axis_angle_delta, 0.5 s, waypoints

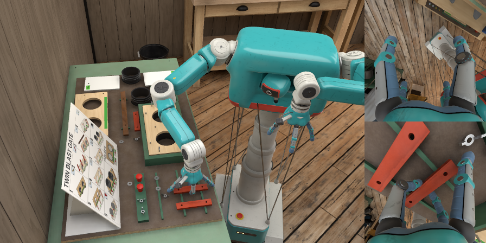R 518 -304 33, 0 -1 -100, -94 -35 1, 21, tips 0 -17 123, 85 0 117, 0 18 123, -88 0 115. L 419 27 295, 0 0 -100, 0 -100 0, 126, tips 0 73 123, 73 0 123, 0 -73 123, -73 0 123. Base. Camera 1358 -202 1135, -74 -12 -67, -19 98 2

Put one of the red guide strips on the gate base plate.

right position: -0.3 -0.2 2.6; gripper: 0.7; thumb: 0.0 0.8 -0.3; index: 0.1 0.0 -0.1; middle: 0.0 -1.0 -0.5; ring: 0.7 0.0 0.4
left position: 0.0 0.0 0.0
